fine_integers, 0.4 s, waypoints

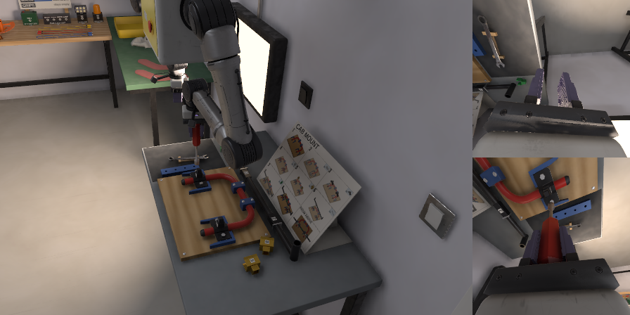R 53 -24 238, 1 0 -100, -98 21 -1, 29. L 63 322 207, 0 0 -100, 26 96 0, 28. Base. Camera -266 -1189 993, 31 75 -58, 94 -35 6
5252,-2439,23789,-19721,24356,-189,2903,6261,32157,20706,-4163,-31134,58,2770,0,0,0

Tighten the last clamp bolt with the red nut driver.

5203,-1994,23389,-20218,24008,-89,0,6208,32186,20702,-4051,-31120,87,2770,11,-52,0
